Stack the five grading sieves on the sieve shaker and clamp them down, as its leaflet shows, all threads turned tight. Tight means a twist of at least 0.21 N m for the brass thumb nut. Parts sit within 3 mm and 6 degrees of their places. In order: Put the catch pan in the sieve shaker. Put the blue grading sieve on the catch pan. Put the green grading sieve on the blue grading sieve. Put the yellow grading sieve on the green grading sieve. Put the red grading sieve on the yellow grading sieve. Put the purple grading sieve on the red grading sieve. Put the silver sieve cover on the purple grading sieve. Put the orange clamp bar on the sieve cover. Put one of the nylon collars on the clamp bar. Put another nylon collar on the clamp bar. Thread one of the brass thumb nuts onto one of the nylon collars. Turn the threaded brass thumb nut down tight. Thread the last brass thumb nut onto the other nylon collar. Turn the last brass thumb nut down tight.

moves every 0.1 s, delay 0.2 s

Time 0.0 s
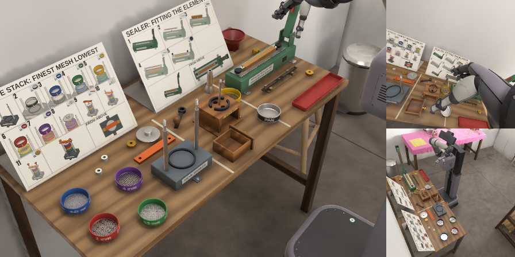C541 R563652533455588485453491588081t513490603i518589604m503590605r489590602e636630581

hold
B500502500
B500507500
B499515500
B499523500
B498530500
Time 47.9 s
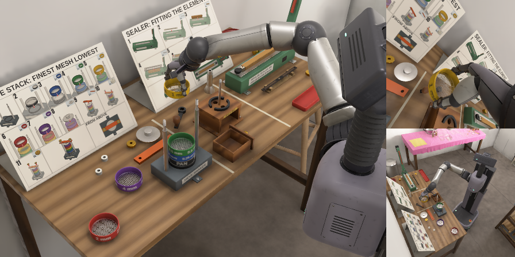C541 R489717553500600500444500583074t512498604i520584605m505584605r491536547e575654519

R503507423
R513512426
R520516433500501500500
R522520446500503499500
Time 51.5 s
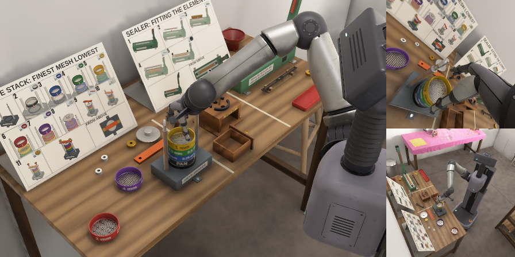C541 R491717505498600499449500586081t513489603i520590604m505589605r491534555e570641504

R466474448495504509500
R463488446494503510500
R462506447494503511500
R462521449493502512500
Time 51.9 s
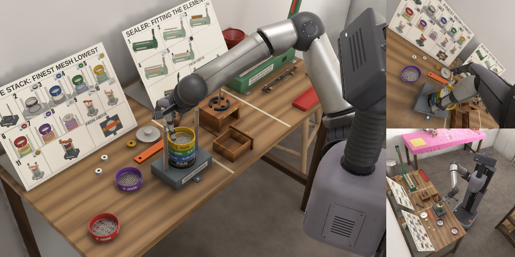C541 R482706492490599495452500588081t513489603i520590604m505589605r491534555e566637498

R463534452493501513500
R464542455493501513500
R465547458494500513500
R465550460494499513500
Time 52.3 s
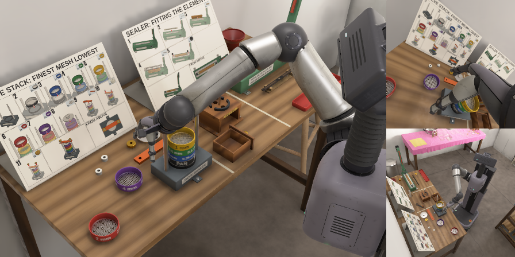C541 R469712476478597489455500589081t513489603i520590604m505589605r491534555e556640490

R466552461494499513500e463531470
R466553463493499513500
R468551464493499513500
R470548467494499512500
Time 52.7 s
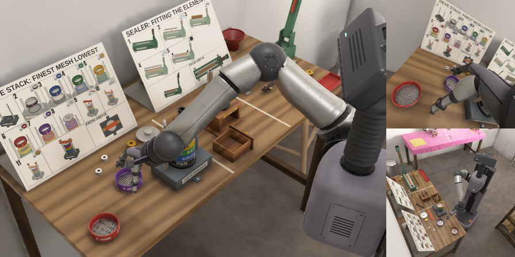C541 R458727464465592483454500589081t513489603i520589604m505589605r491534555e544648482

R475542473495500511500
R481534480495502510500
R489522488
hold
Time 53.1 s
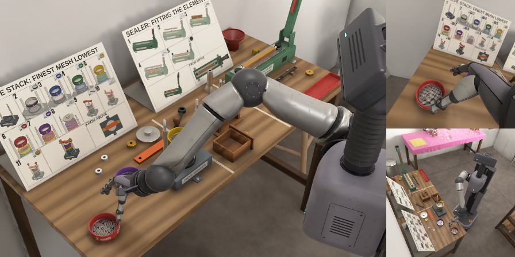C541 R448742454455586477454500589081t513489603i520589604m505589605r491534555e534660473

hold
R500501499
hold
hold
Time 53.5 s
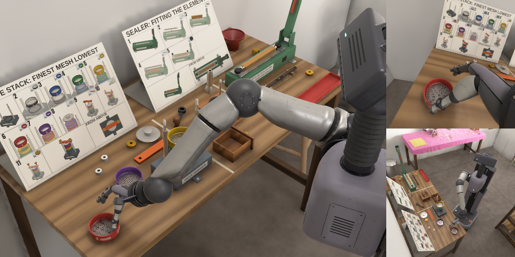C541 R446746452450583475456500590081t513489603i520589604m505589605r491534555e531665471

R498507499
R495515498
R493522497e493523498
R493524497e493527502
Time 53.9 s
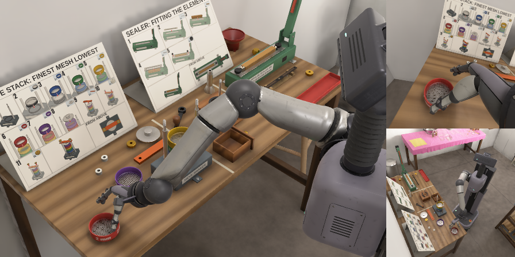C541 R446747452450583475456500590081t513489603i520589604m505589605r491534555e531666470

R496523497e494525503
R498520498t500506501i500496501m500496500
R500514499t500507501i500490501m500490500
R500509499i500494501m500495500
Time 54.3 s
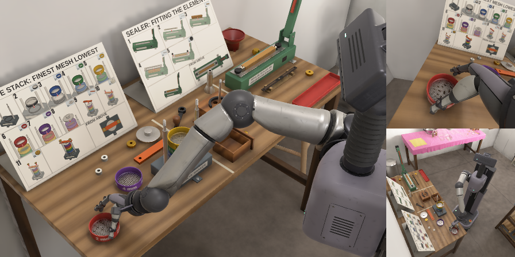C541 R444754451450583475456500590081t513489603i520589604m505589605r491534555e529673470

Rt499500501i500500501m500495500
R501504499t499507503i500497501m500498500
Rt499520504i499489502m500491500r500500498
Rt500532503i499482502m500485500
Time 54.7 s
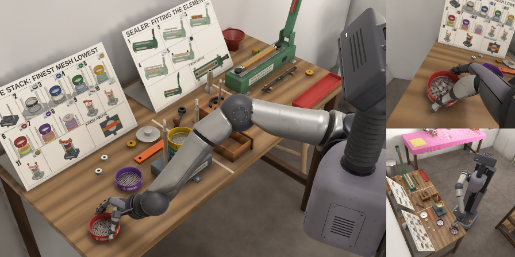C541 R444757451450583475456500590081t514491603i520586605m505584605r491534555e528676470

Rt500534502i499482502m500484500r500500498
R500502499t500533501i499480501m500482499r500500498
Rr500500498
Rr500500498
R500500499r500500498
R500492499
R501483500500500500500r500500498
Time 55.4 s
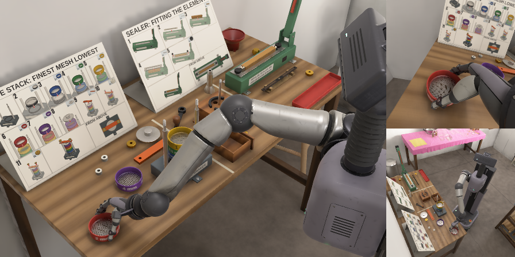C541 R444757451450583476456500590075t514495605i520583605m506582605r491534552e528677470

R507474504500503501500
R516469509500506501500m499483499r500501498
R528464518500511500500
R539461524500514500500
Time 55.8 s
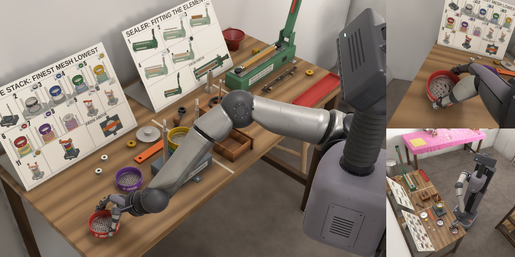C541 R444753452450583476457500590075t513495605i520583605m506582605r491534549e529674471

R548460530500516500500r500501498
R554460531500517500500
R557462532500519499500
R559464532500520499500
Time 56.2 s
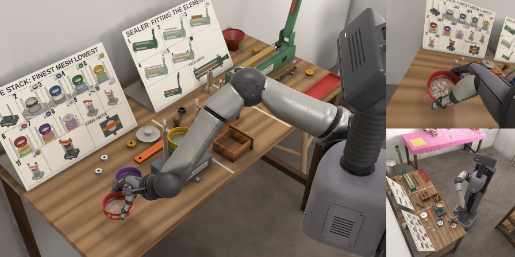C541 R456741459446583483470500595075t513495605i520583605m505582605r491536547e534661476

R560465533500522499500
R561467533500523499500
R561468534500525500500
R560470535501527500500
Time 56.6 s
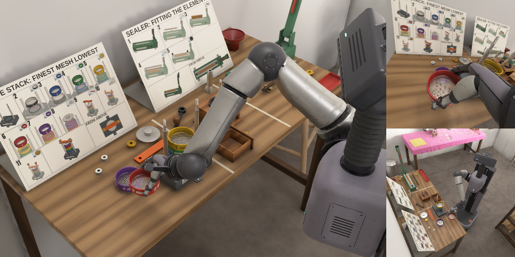C541 R473730470444583495490500600075t513495605i520583605m505582605r491536547e544648482

R557472539501530500500
R552474543501532500500
R540478548500533500500
R526483551500533500500
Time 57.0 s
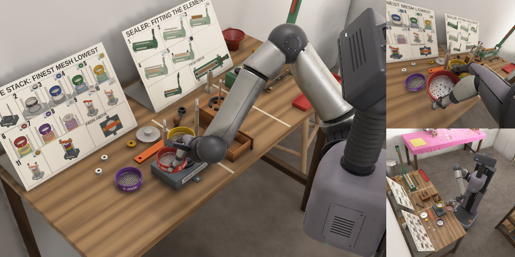C541 R491721481445583511518500598075t513495605i520583605m505582605r491536547e555639487

R509492552500532499500
R495500550500530499500
R487508541500526499500
R484512530501521500500t501531501
